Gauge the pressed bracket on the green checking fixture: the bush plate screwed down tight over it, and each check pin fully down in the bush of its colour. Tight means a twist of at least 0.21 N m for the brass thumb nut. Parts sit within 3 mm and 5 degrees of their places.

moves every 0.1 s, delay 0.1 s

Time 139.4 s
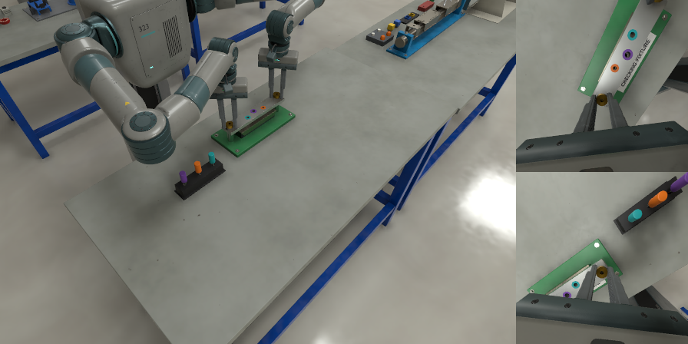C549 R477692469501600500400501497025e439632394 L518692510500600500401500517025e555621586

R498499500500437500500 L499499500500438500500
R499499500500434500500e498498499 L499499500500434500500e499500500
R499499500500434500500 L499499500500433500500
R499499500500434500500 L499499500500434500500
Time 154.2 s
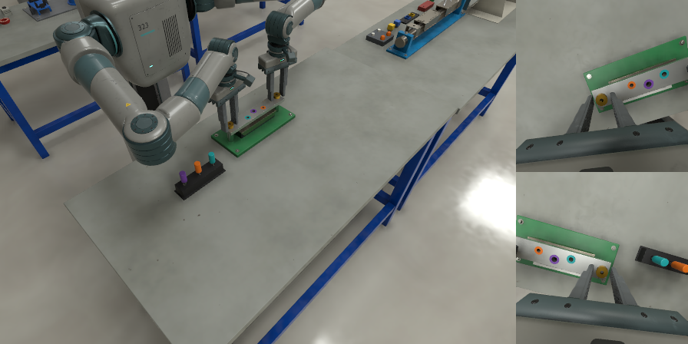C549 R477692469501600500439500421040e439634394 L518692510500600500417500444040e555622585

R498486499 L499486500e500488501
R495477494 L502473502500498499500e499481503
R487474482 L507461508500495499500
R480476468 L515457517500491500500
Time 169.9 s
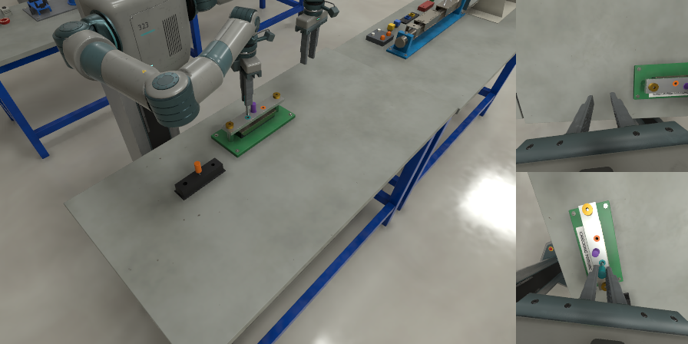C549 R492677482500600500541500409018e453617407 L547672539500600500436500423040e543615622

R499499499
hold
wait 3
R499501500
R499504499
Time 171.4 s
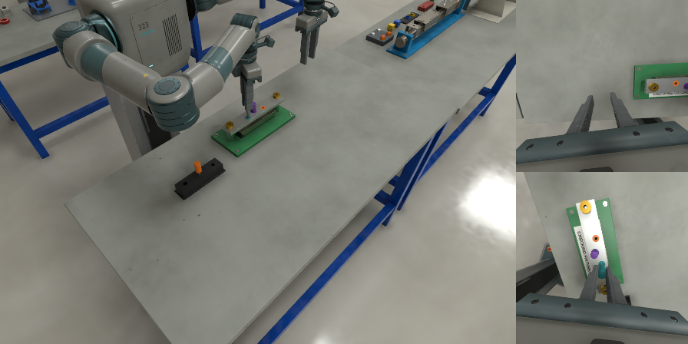C549 R492681481500600500541500409018e453619406 L547672539500600500436500423040e543615622

R499506500
R498506499
R498506499
R499505499
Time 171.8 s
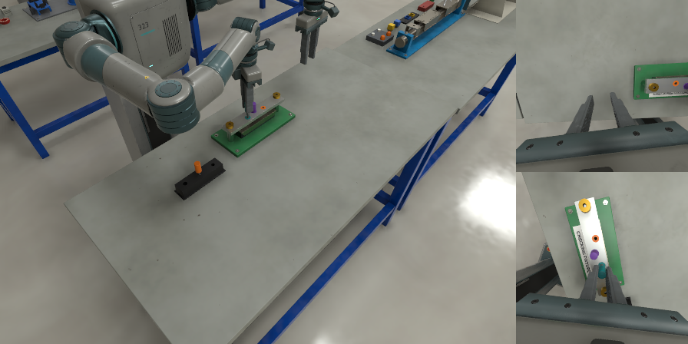C549 R492684481500600500541500409018e453622406 L547672539500600500436500423040e543615622

R499505500
R499505500
R499506500
R499506500
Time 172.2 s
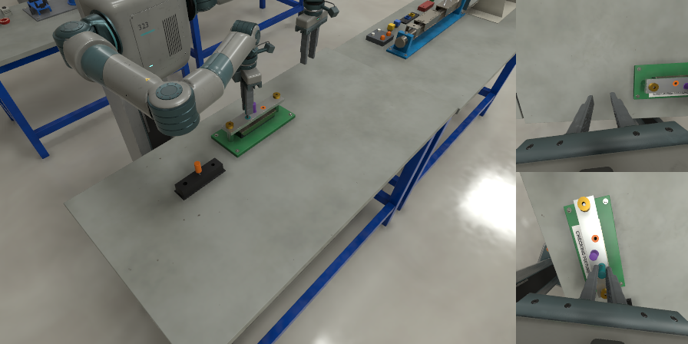C549 R492686481500600500541500409018e453623406 L547672539500600500436500423040e543615622

R499506500
R499506500
R499505499
R499505499
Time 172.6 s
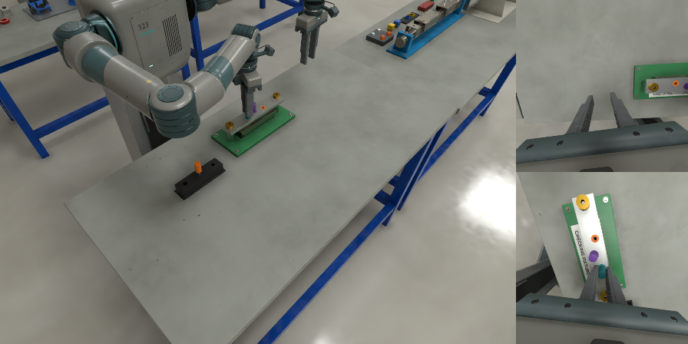C549 R492689481500600500541500409018e453625406 L547672539500600500436500423040e543615622

R499505499
R499505500
R499503500
hold
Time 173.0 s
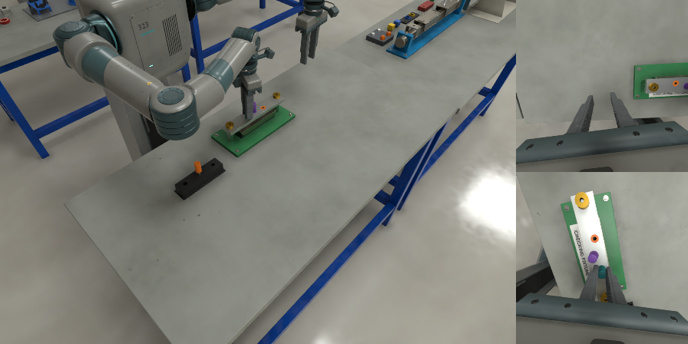C549 R492690481500600500541500409018e453626406 L547672539500600500436500423040e543615622

hold
R499499500
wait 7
R499499500500500500514
R499499500500500500512
hold
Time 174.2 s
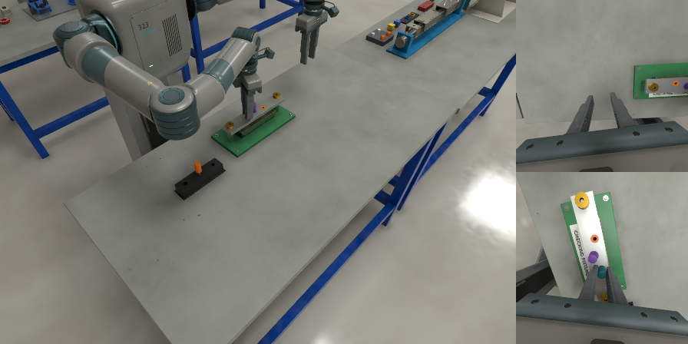C549 R492690482500600500541500409031e453626406 L547672539500600500436500423040e543615622

hold
R498497500
R498487499
R497477497
R493470490500500499500
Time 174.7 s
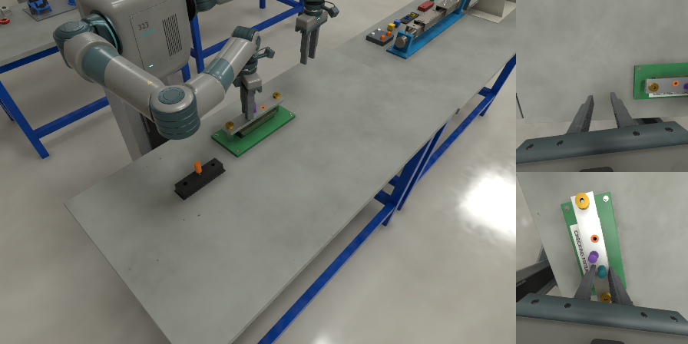C549 R492688481500600500541500409030e453623406 L547672539500600500436500423040e543615622

R485470480
R474476463
R465485449
R459492439
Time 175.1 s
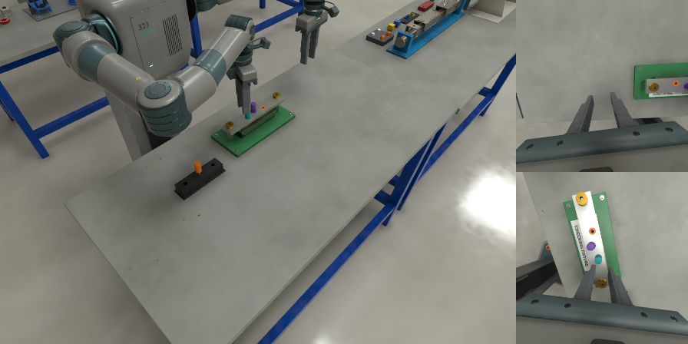C549 R486678472501600500541500409030e442618396 L547672539500600500436500423040e543615622

R457496436
R456499436
R457501437499500501508
R457504439e426506469
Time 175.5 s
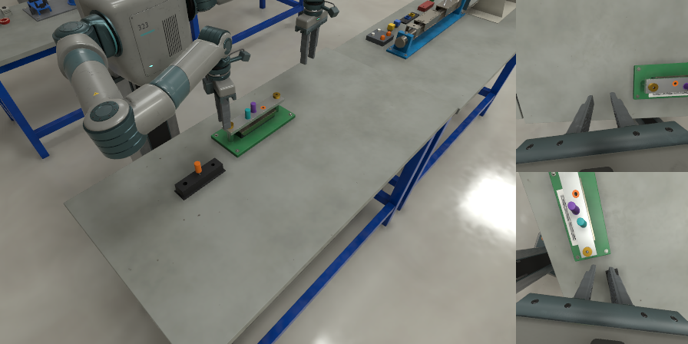C549 R471677449501600501541500409030e417620380 L547672539500600500436500423040e542615623

R460508443e428507475
R467513452e439509483 Le501501499
R475517464
R485518478
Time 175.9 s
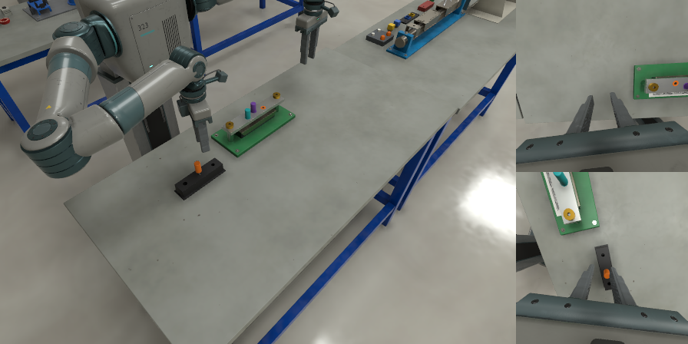C549 R458681430501600500541500409038e393623373 L547672539500600500436500423040e542616623

R492517489
R496512496
R498507499
hold
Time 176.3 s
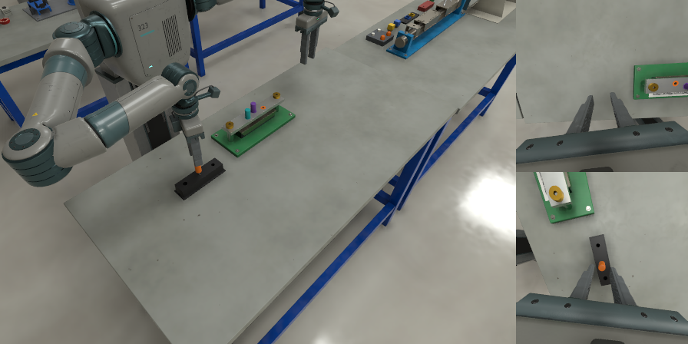C549 R455687425500600500541500409038e389626372 L547672539500600500436500423040e542616623

hold
R499500500
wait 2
R499509501
R499519501
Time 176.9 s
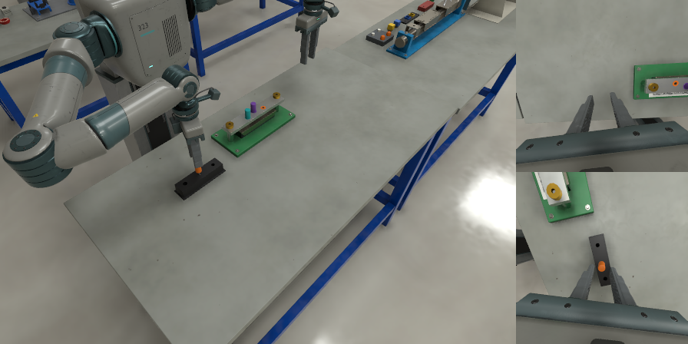C549 R455687425500600500541500409038e389627372 L547672539500600500436501423040e542616623

R499525501
R500523501
R500514501
hold
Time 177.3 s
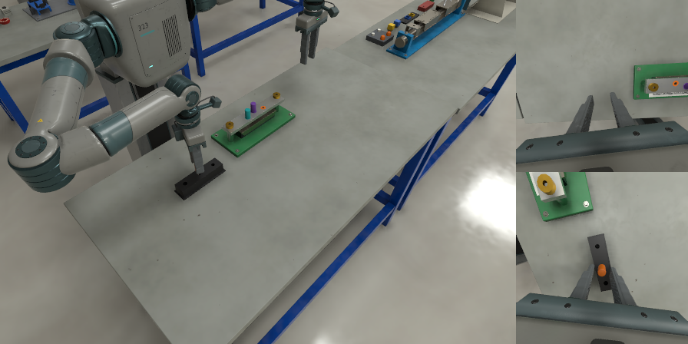C549 R455696426500600500541500409038e390632372 L547672539500600500436501423040e542616623

hold
R498499500500500500471
hold
hold
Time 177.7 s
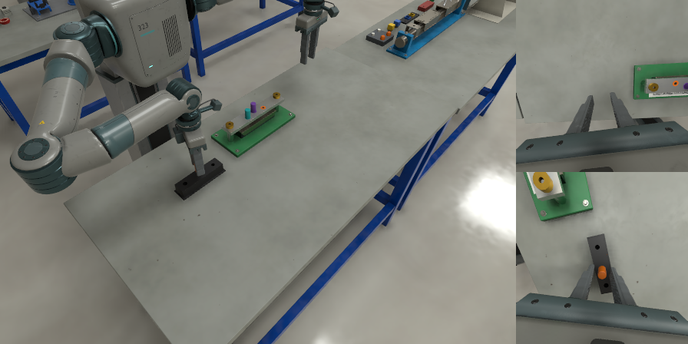C549 R455696426500600500541500409019e389632372 L547672539500600500436501423040e542616623

hold
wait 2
R499489500
R499477500
R500465500
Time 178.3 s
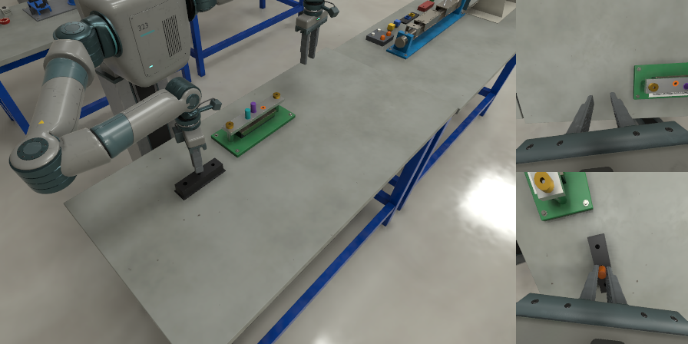C549 R455693426500600500541500409018e389631372 L547672539500600501436501423040e542616623

R500459502e505474499
R504450508
R510444517
R521448531
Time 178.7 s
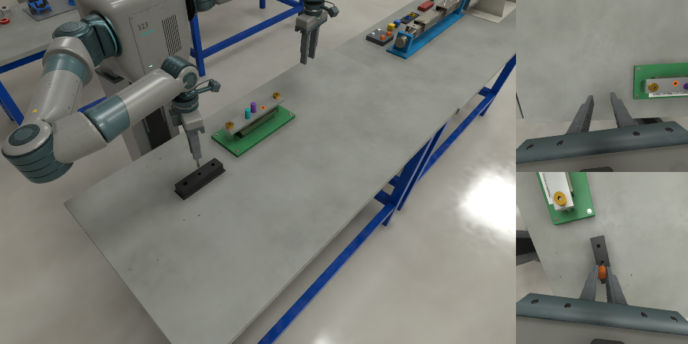C549 R456679427501600500541499409018e391623372 L547672539500600501436501423040e542615623

R530459543
R537474553e568477524
R540485558e570483529
R541493560e570487535
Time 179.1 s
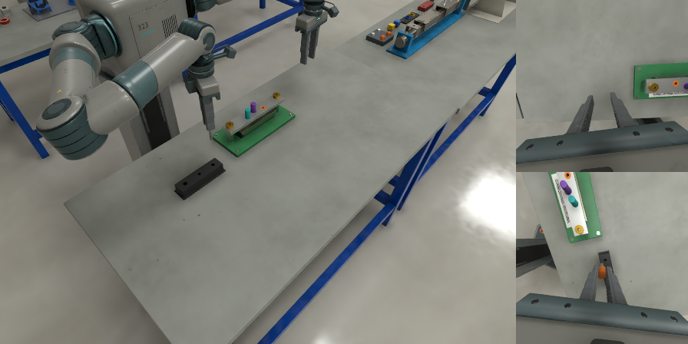C549 R470665445499600499541500409018e417610381 L547672539500600501436501423040e542615622

R542497560
R542499560
R542500560
R541500560
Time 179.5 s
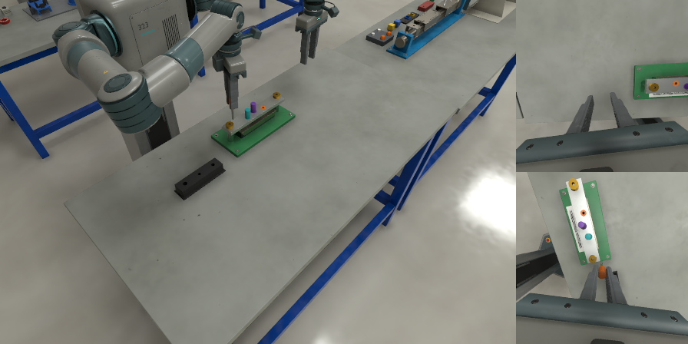C549 R486664467499600499541500409018e441607397 L547672539500600501436501423040e542615622

R541501559
R540505557
R537510552
R528518540
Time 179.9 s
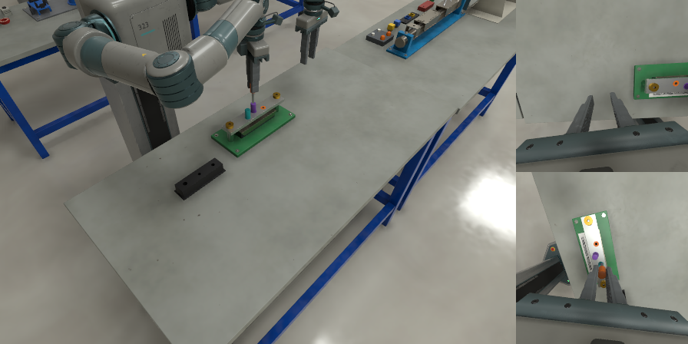C549 R499666486499600499541500409018e456607411 L547672539500600501436501423040e543615622

R517523525
R508524511
R502520503
R499513500
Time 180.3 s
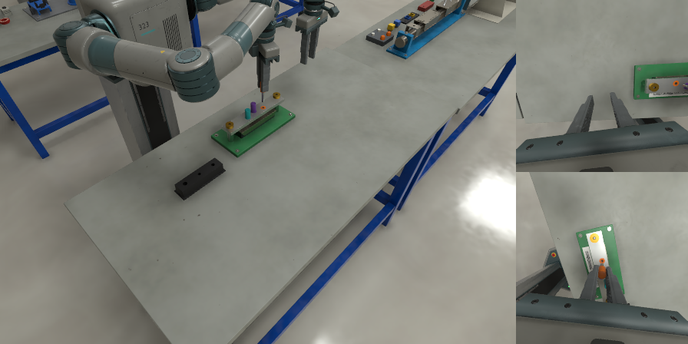C549 R505674495500600500541500409018e464612421 L547672539500600501436501423040e543615622

R498507500
hold
R499500500
hold
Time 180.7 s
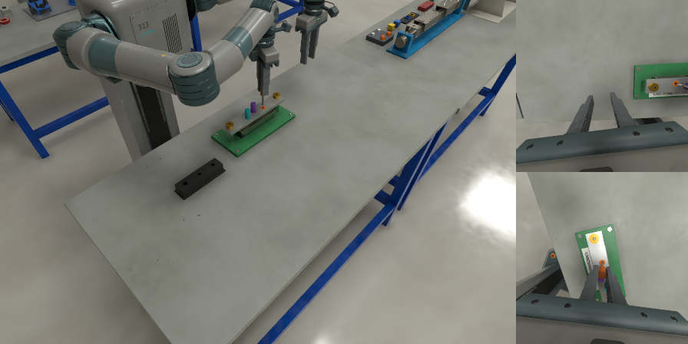C549 R505676495500600500541500409018e464613421 L547672539500600500436500423040e543615622

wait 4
R499500499
R499502499
R499504499
R499505500
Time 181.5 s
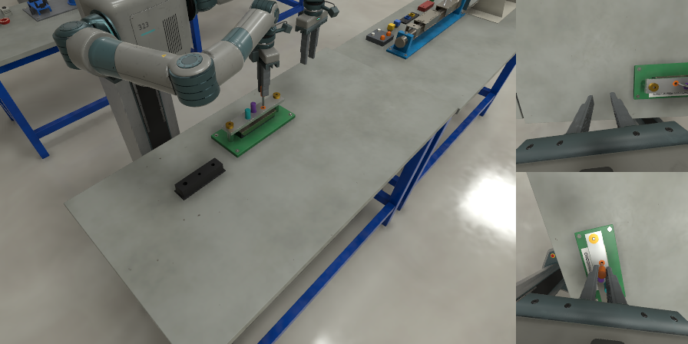C549 R506677495500600500541500409018e464614421 L547672539500600500436500423040e543615622

R499506500
R498506500
R498505500
R498505500
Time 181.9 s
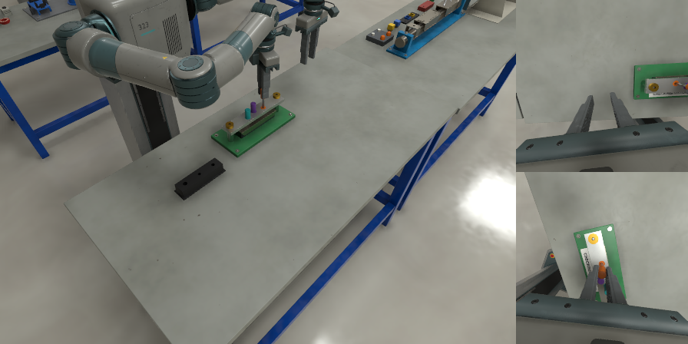C549 R506680495500600500541500409018e464615421 L547672539500600500436500423040e543615622

R499505500
R499506500
R499506500
R499506500
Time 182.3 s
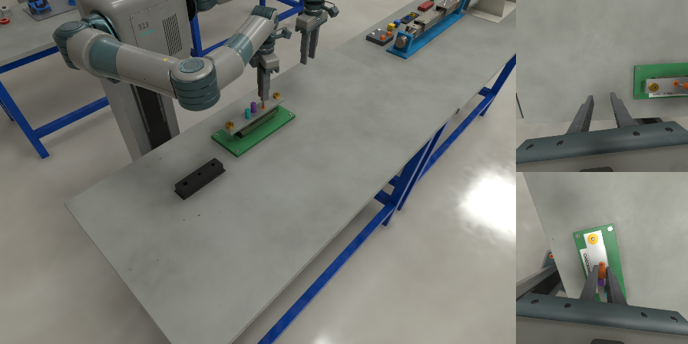C549 R506682495500600500541500409018e464617421 L547672539500600500436500423040e543615622

R498505500
R498505500
R498505499
R499505499
